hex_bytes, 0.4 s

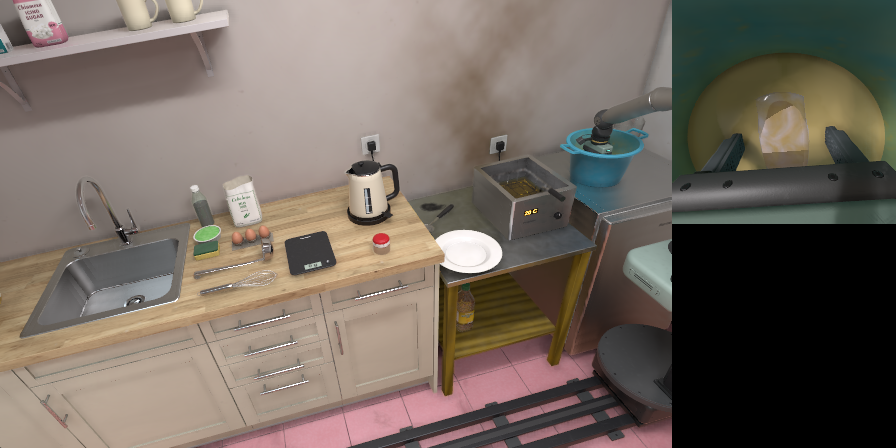R 1005 976 1618, 0 100 0, -21 0 98, 84. Base. Camera 1876, -7 57 82, 99 13 0

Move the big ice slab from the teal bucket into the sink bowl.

800800800800800800DFF800800800
